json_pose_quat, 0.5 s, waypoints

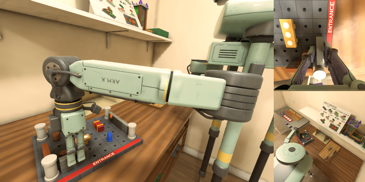R 540 461 61, 0 0 -100, -92 38 0, 23. Base. Camera 254 662 355, 41 -87 -28, -90 -44 6
{"arm": {"position": [0.540, 0.461, 0.061], "rotation": [0.001, -0.555, 0.832, 0.000], "gripper": 0.023}, "base": [0.000, 0.000, 0.000]}

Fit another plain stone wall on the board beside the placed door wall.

{"arm": {"position": [0.543, 0.422, 0.115], "rotation": [0.002, -0.600, 0.800, 0.000]}}
